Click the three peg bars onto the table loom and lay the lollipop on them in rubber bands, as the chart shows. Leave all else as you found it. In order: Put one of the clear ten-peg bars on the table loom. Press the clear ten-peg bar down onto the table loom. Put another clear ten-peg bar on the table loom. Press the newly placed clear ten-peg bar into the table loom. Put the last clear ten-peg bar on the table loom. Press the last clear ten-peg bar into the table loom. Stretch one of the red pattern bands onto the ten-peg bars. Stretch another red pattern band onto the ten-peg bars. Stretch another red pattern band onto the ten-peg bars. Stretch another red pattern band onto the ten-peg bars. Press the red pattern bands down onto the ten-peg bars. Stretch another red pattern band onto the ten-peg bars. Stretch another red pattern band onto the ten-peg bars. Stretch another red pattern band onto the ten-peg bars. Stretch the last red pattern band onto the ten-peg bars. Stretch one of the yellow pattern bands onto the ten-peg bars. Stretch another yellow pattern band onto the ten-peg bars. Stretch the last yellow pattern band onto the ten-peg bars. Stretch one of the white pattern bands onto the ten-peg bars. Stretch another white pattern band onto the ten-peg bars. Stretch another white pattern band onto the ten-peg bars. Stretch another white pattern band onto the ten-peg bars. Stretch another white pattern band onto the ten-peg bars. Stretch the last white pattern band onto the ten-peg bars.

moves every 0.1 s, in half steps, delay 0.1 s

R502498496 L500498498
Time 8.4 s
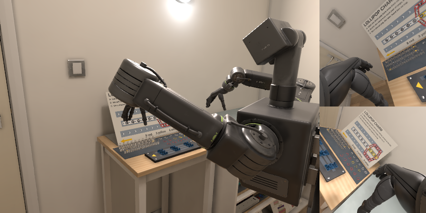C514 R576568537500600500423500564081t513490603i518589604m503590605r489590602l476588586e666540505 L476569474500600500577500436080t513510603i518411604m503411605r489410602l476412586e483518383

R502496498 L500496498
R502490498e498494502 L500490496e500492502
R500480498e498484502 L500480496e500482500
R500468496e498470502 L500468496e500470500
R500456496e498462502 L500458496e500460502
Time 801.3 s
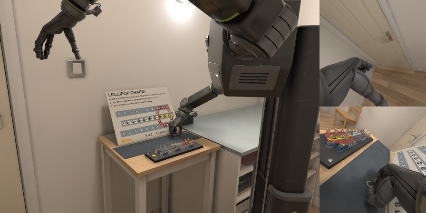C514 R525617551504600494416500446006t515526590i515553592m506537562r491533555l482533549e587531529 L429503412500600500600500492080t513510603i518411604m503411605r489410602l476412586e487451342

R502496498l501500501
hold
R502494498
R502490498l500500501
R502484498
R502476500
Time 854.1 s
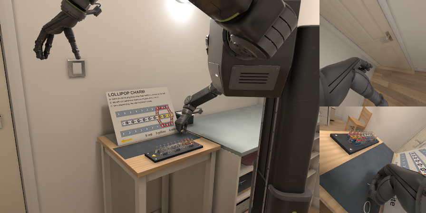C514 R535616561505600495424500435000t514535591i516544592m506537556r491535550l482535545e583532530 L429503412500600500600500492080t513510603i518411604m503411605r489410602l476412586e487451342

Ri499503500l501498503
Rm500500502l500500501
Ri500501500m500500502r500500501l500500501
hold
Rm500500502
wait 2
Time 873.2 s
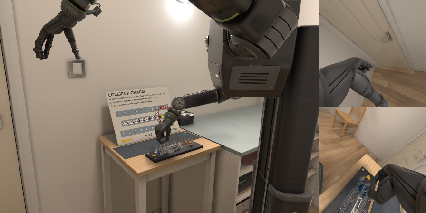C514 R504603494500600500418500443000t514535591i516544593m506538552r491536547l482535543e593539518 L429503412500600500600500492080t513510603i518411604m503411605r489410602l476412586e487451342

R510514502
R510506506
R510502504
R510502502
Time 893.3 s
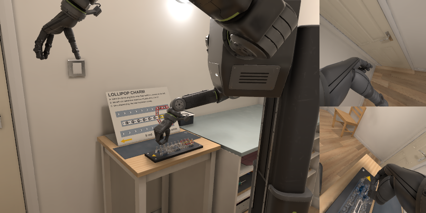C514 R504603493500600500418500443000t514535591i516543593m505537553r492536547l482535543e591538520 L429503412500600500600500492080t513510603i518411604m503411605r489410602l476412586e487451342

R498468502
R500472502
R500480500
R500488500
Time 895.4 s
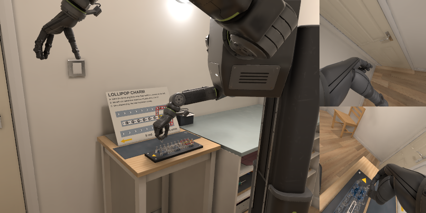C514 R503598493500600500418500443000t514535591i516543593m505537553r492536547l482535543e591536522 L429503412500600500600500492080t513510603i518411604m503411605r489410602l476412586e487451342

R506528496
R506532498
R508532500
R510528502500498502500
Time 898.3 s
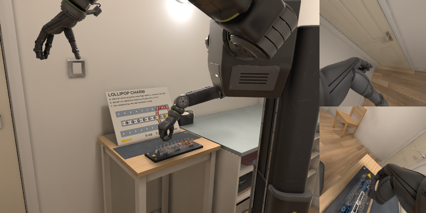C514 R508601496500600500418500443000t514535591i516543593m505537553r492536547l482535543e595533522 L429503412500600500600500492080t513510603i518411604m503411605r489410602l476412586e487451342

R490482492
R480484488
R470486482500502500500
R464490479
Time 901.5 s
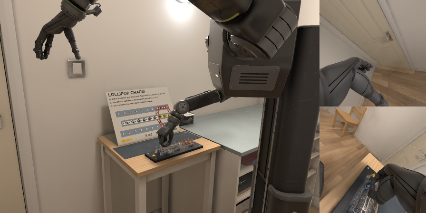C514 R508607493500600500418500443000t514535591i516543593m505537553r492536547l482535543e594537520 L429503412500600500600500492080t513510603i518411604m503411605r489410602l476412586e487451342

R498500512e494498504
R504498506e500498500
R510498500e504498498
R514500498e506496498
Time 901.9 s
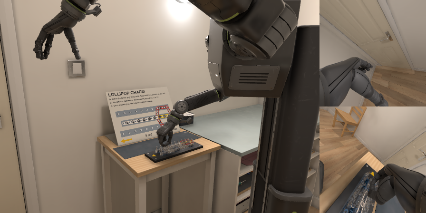C514 R507607495500600500418500443000t514535591i516543593m505537553r492536547l482535543e593536521 L429503412500600500600500492080t513510603i518411604m503411605r489410602l476412586e487451342

R514500500e506496500
R512502502e504496500
R510502504e502496502
R506502504e500498502
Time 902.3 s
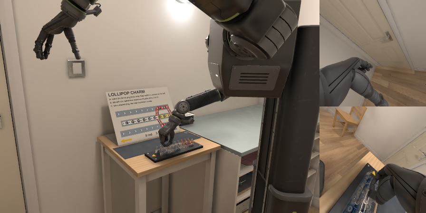C514 R509607495500600500418500443000t514535591i516543593m505537553r492536547l482535543e595535521 L429503412500600500600500492080t513510603i518411604m503411605r489410602l476412586e487451342

R502500504e496498504
R500498504e496500504
R500496504e496498504
R504496504e500498502
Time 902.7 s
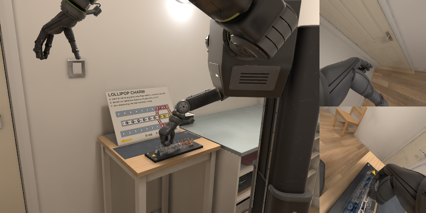C514 R509607496500600500418500443000t514535591i516543593m505537553r492536547l482535543e595534522 L429503412500600500600500492080t513510603i518411604m503411605r489410602l476412586e487451342

R508498504e502494502
R514498504e506492502
R518498506e508488504
R522500506e510486504
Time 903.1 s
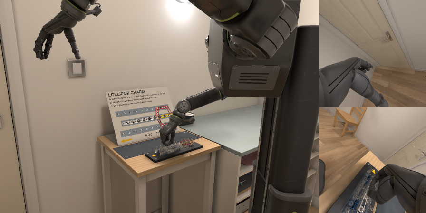C514 R510607497500600500418500443000t514535591i516543593m505537553r492536547l482535543e595533522 L429503412500600500600500492080t513510603i518411604m503411605r489410602l476412586e487451342

R524502506e512486504
R522502506e510488502
R516502506e506492502
R508502506e500496502
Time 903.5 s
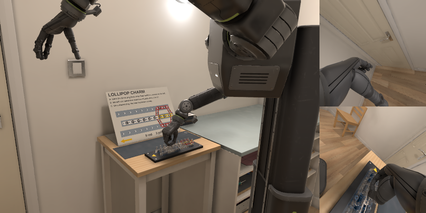C514 R514607498500600500418500443000t514535591i516543593m505537553r492536547l482535543e597531522 L429503412500600500600500492080t513510603i518411604m503411605r489410602l476412586e487451342

R502500508e494498504
R496500510e490500506
R494500514e490500506
R492500516500506498500
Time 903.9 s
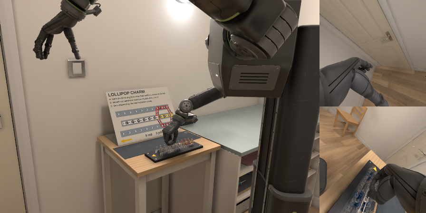C514 R514607499500600500418500443000t514535591i516544593m505537553r492536547l482535543e597530523 L429503412500600500600500492080t513510603i518411604m503411605r489410602l476412586e487451342

R492498514500516500500
R494498512500526500500
R496496508500532500500
R498496502500534500500
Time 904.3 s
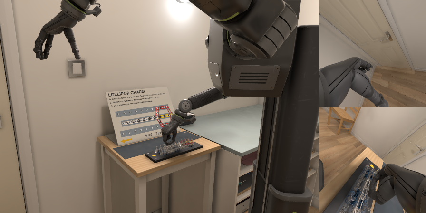C514 R512607502500600500413500451000t514535591i516543593m505537553r492536547l482535543e598532522 L429503412500600500600500492080t513510603i518411604m503411605r489410602l476412586e487451342

R500498496500534500500
R502500492500532500500
R502502492500528502500
R502504494
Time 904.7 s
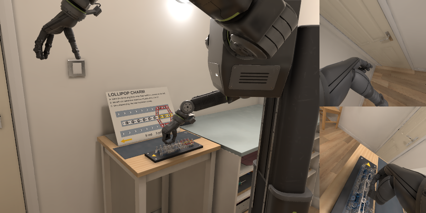C514 R512607501500600499405500469000t514535591i516543593m505537553r492536547l482535543e602537513 L429503412500600500600500492080t513510603i518411604m503411605r489410602l476412586e487451342

R502504496502510500500
hold
hold
hold
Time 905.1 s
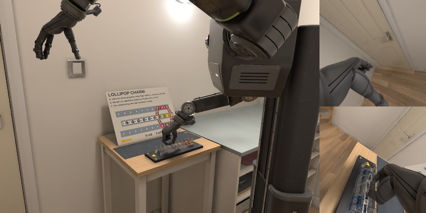C514 R512608501500600500403500475000t514535591i516543593m505537553r492536547l482535543e604539507 L429503412500600500600500492080t513510603i518411604m503411605r489410602l476412586e487451342

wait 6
R500500496500504502500t501506496i501494495
R498500492500508502500t501500498i500500498m500500502r500498502l501499503
R496500488500516502500t501493500i500506499m500499506r500498506l501498506
R496500486500522500500t501491500i499509500m500499508r500498507l500499504
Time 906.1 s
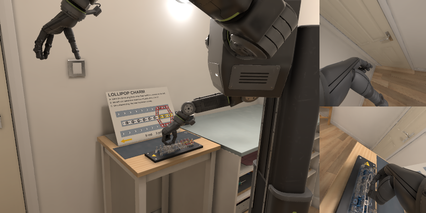C514 R512608500500600500403500476000t514535591i516544592m505537553r492536548l482535543e604540506 L429503412500600500600500492080t513510603i518411604m503411605r489410602l476412586e487451342

R496500484500526500500i498510500l500499502
R498498480500526500500t500494500i499509501m500500504r500500503l500500501
R502498482500522500500
R506496486500516500500i500500501r500500501l500500501
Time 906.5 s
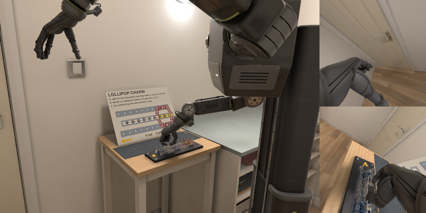C514 R511608499500600500401500490005t515527590i515553591m505536561r492534554l482533548e605544496 L429503412500600500600500492080t513510603i518411604m503411605r489410602l476412586e487451342

R508498488t499500500i500498500l500500501
R510496490t500501500l500500501
R508494492500496500500
R506490494500490500500l500500501
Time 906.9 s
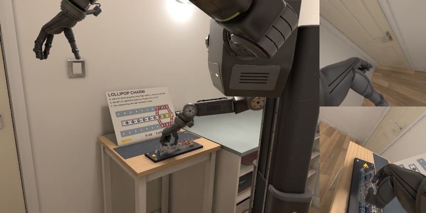C514 R512608496500600500400500496006t514526590i515553592m505536562r492534555l482533549e606546490 L429503412500600500600500492080t513510603i518411604m503411605r489410602l476412586e487451342

R502484496500488500500
R500480498500488500500
R500476500500486500500
R500474504500480500500
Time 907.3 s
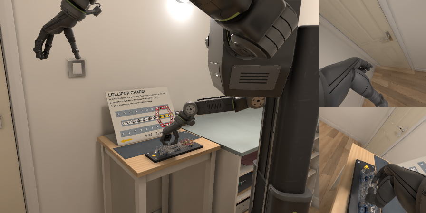C514 R512605496500600500400500491005t515527590i515553591m505536562r492534555l482533550e607544494 L429503412500600500600500492080t513510603i518411604m503411605r489410602l476412586e487451342

R500476504500478500500
R498480504500478500500
R498486502498484500500
R500492500498488500500
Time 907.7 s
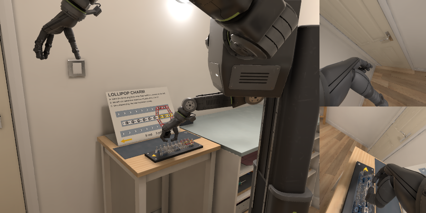C514 R512602496500600500402500480005t515527590i515553591m505536562r492534555l482533550e606541502 L429503412500600500600500492080t513510603i518411604m503411605r489410602l476412586e487451342

hold
hold
R502498500
hold
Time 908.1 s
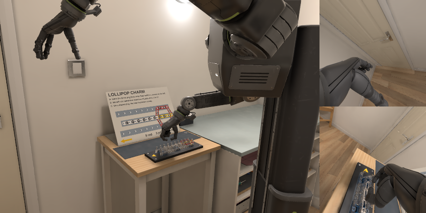C514 R512601497501600499403500474005t515527590i515553591m505536562r492534555l482533550e605539505 L429503412500600500600500492080t513510603i518411604m503411605r489410602l476412586e487451342

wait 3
R502498498
hold
hold
Rt503501501i500502502m500500501
Rt520511502i498519507m500500512r500499506l501499501
Rt535525495i501544505m498524538r499507528l500499512
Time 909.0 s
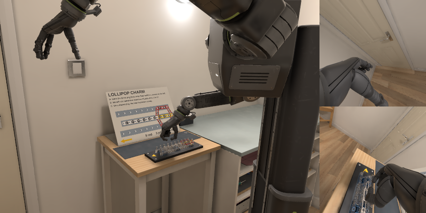C514 R512601497500600499403500475005t516527591i515554593m505536562r492534555l482533550e605539506 L429503412500600500600500492080t513510603i518411604m503411605r489410602l476412586e487451342

Rt537539484i503555495m498568538r496541545l494518534
Rt521546474i508545487m499586515r494579528l486555531
Rt501540474i507524487m501569491r495582500l484566513
Rt488527482i505509493m501532484r496554481l488554490
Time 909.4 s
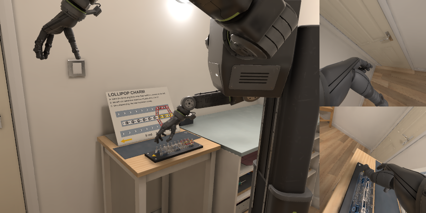C514 R512601497501600499403500475026t557561580i517607592m503592606r489568601l478548583e605539506 L429503412500600500600500492080t513510603i518411604m503411605r489410602l476412586e487451342

Rt490511493i502501499m500507494l496524487
Rt494500503i502495505m500484509r500496502l499506494
Rt495491510i502487510m500437512r503455518l502482511
Rt490485514i503483512m501414481r505418499l510445508
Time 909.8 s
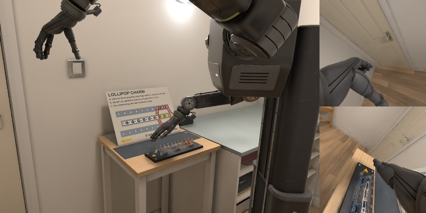C514 R512601497500600499403500475016t547585565i522613589m504614597r486617587l466600575e605539506 L429503412500600500600500492080t513510603i518411604m503411605r489410602l476412586e487451342

Rt483483512i501482511m501430453r506422464l515433481
Rt484488507m501468452r507453451l512450461
Rt490493503i500494503l507481463
Ri500497501m500500493r499499486l503499482
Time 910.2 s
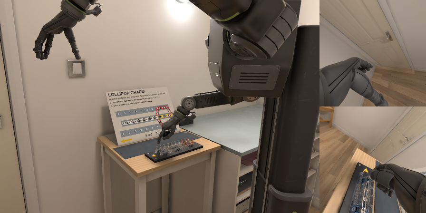C514 R512601497500600499403500475000t529568579i524594601m505534558r493531558l481531556e605539506 L429503412500600500600500492080t513510603i518411604m503411605r489410602l476412586e487451342

Rt500498501m500500497l501501495
R502498500502498500500r500501497
R504498504502494498500t500499500
R510498512504486496500
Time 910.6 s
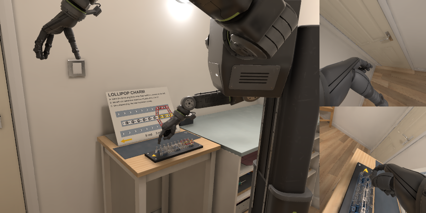C514 R512600497501600500403500474000t528566580i524592602m505534554r492531550l482531546e605539506 L429503412500600500600500492080t513510603i518411604m503411605r489410602l476412586e487451342

R516498522504476492500
R522496530506466490500
R525496534508462488500e475452576
R523496532508464488500
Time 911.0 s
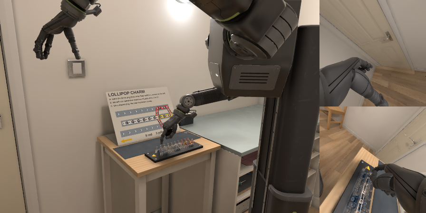C514 R514600500505600503408505461000t528566579i524592602m505534553r492532550l482532546e604534513 L429503412500600500600500492080t513510603i518411604m503411605r489410602l476412586e487451342

R520498526506470488500
R516502518504476490500
R512508512502484494500
R506514506502490496500
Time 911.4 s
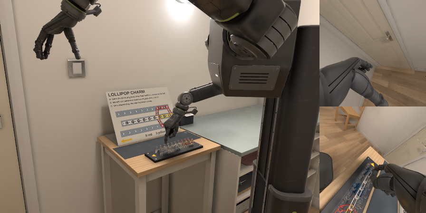C514 R517600505510599507416512447000t528566579i524592602m505534553r492532550l482532546e600528523 L429503412500600500600500492080t513510603i518411604m503411605r489410602l476412586e487451342

R504518502
R502520498
R504518496
R504514492
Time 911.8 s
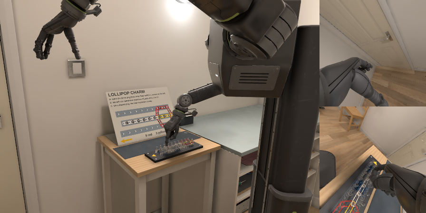C514 R518604506511599508419514443000t528566579i524592602m505534553r492532550l482532546e598527525 L429503412500600500600500492080t513510603i518411604m503411605r489410602l476412586e487451342

R504510486
R502506482
R498504478
R492502480
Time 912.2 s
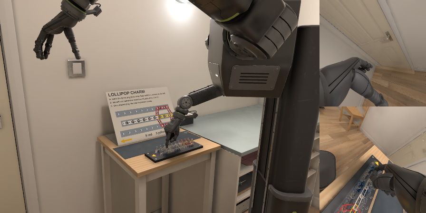C514 R518605504511599508419514444000t528566579i524591602m505534553r492532550l482532546e598529524 L429503412500600500600500492080t513510603i518411604m503411605r489410602l476412586e487451342

R486502484i501501500
R482502490i501501500
R480502496
R482500502i502505499
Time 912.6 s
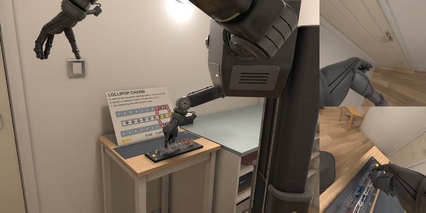C514 R516606501511599508419514444000t528566579i524588603m505534553r492532550l482532546e597531523 L429503412500600500600500492080t513510603i518411604m503411605r489410602l476412586e487451342

R486500504
R494500504i500506498
R504502498i499504498
R514500494i499505498
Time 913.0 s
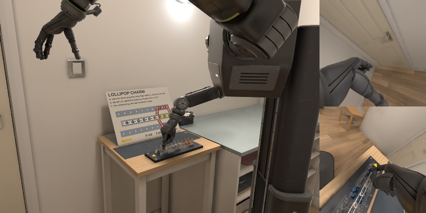C514 R514606502511599508419514443000t528566579i526591603m505534553r492532550l482532546e594532523 L429503412500600500600500492080t513510603i518411604m503411605r489410602l476412586e487451342

R520500492i499505498
R522498498i499504498
R522498504
R518498512
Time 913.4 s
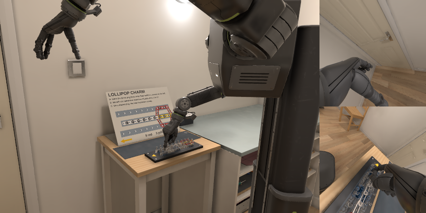C514 R516606502511599508419514444000t528566579i524593602m505534553r492532550l482532546e596532523 L429503412500600500600500492080t513510603i518411604m503411605r489410602l476412586e487451342

R512498516
R506498518
R502494516
R498484512
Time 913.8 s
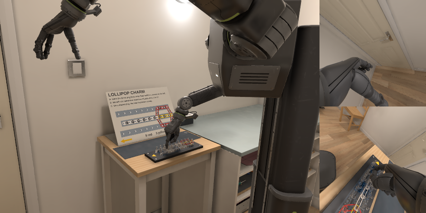C514 R518606504511599508419514443000t528566579i525595601m505534553r492532550l482532546e598529524 L429503412500600500600500492080t513510603i518411604m503411605r489410602l476412586e487451342

R498470506
R498462498500502502500i499501500
R498462494498506502500i500499501
R494474486498514506500i500497501
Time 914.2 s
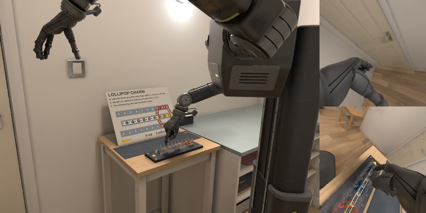C514 R518602505511599508418514444000t528566579i524595600m505534553r492532550l482532546e598527525 L429503412500600500600500492080t513510603i518411604m503411605r489410602l476412586e487451342

R488486478496524508500i500497501
R482498470494532512500
R479502466494536514500
R479504466494536514500
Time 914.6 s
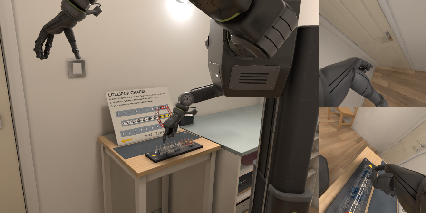C514 R515600502507600504411508455000t528566579i524592602m505534553r492532550l482532546e601529521 L429503412500600500600500492080t513510603i518411604m503411605r489410602l476412586e487451342

R482504470496532512500
R486504476496526510500
R492502484498518508500
R496500490498510504500
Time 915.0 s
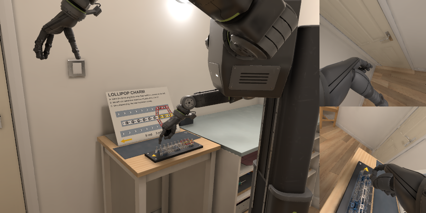C514 R512600497501600501404501472000t528566579i524592602m505534553r492532550l482532546e605537509 L429503412500600500600500492080t513510603i518411604m503411605r489410602l476412586e487451342

hold
hold
R502500498
hold
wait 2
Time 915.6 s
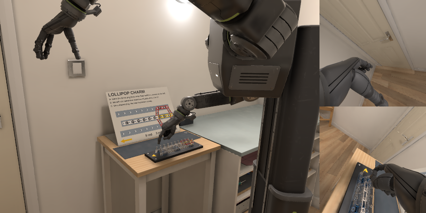C514 R511601497500600500403500474000t528566579i524592602m505534553r492532550l482532546e605539506 L429503412500600500600500492080t513510603i518411604m503411605r489410602l476412586e487451342

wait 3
Rt500498502
Rt499486514i497499501m500500502
Rt495463525i493498502m500501504r500500501
Rt491441524i492497502m500502507r500501503l500500501
Rt488441513i492497501r500502505l501500501
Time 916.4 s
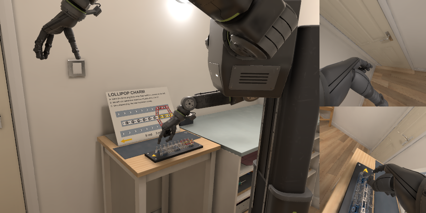C514 R511601497500600500403500474004t526546598i519592603m505534556r492532550l482532546e605539506 L429503412500600500600500492080t513510603i518411604m503411605r489410602l476412586e487451342

Rt489454501m501501504l500501503
Rm500501503r500501503
Rt496488497m500501502
Rl500501501
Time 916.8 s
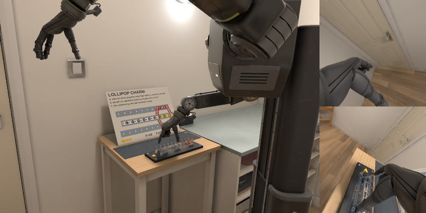C514 R511601497500600500403500474058t514492604i513589604m505536562r492534555l482532549e605539506 L429503412500600500600500492080t513510603i518411604m503411605r489410602l476412586e487451342

R502498500t499505501i499494501
R506500510500502502500t500510499i499487495
R512500524500506502500t500513494i500482488
R523502548498512500500t500512488i500486487e518480504
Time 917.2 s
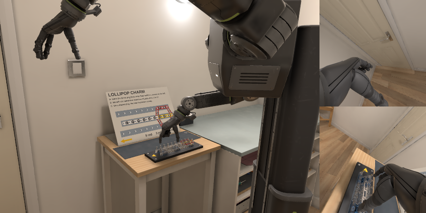C514 R512601497500600500403500475048t513497604i512579603m505536562r492534555l482533550e606539506 L429503412500600500600500492080t513510603i518411604m503411605r489410602l476412586e487451342

R533502571498518500500t500511488i501490492
R546504595498524500500t500511491i501490497
R552504609498528500500t501512496i502489500
R554502617498530500500i502488500e524454522
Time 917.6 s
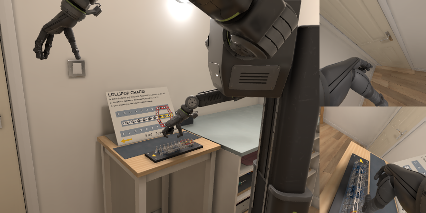C514 R517601510499600499401499485025t513512591i513563592m505536562r492534555l482533550e609534508 L429503412500600500600500492080t513510603i518411604m503411605r489410602l476412586e487451342

R554502619498530500500t501511499i500495500e520474502
R554502619498528500500t501508500i500495500e516502476
R556504619498528500500i500497500e507526458
R556504617498528500500i500499500e497538456
